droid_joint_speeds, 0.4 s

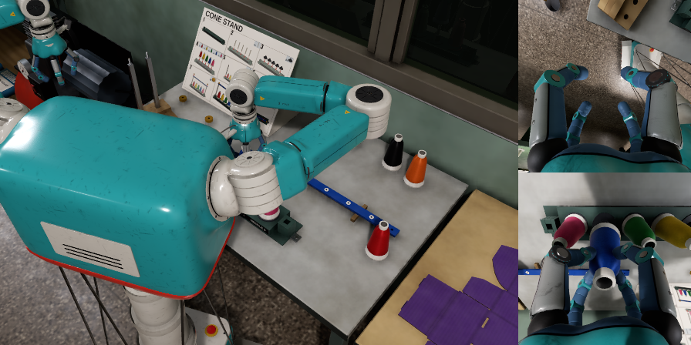R joints 79 52 -72 128 -92 88 -109, 330 -153 208, 0 -1 -100, 93 36 0, 33, tips 0 -23 122, 22 0 122, 0 23 122, -23 0 122. L joints 68 95 -51 119 -73 95 -5, 360 394 325, 1 0 -100, 66 -75 0, 58, tips 0 35 123, 35 0 123, 0 -36 123, -36 0 123. Torso joints 503. Base. Camera -545 -482 1116, 65 22 -72, 31 -95 -1

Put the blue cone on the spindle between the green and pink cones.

[-0.07, -0.03, -0.06, 0.00, -0.11, -0.04, 0.01, 0.86, 0.000, 0.000, 0.000, 0.000, 0.000, 0.000, 0.000, 0.000, 0.000, 0.000, 0.000, 0.000, 0.00, 0.00, 0.00, 0.00, 0.00, 0.00, 0.00, 0.54, 0.000, 0.000, 0.000, 0.000, 0.000, 0.000, 0.000, 0.000, 0.000, 0.000, 0.000, 0.000, 0.000, 0.000, 0.000, 0.000]
